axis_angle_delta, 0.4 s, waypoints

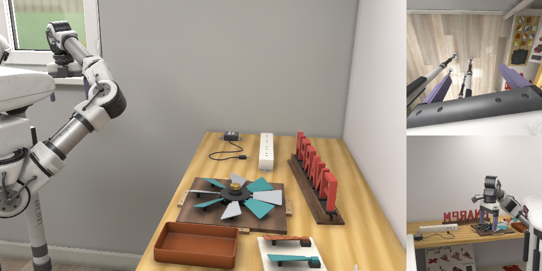R 63 398 234, 1 7 -100, 83 55 5, 110. Base. Camera 1146 -560 535, -47 83 -31, 87 50 1

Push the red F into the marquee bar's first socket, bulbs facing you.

position: 0.0 0.0 0.8
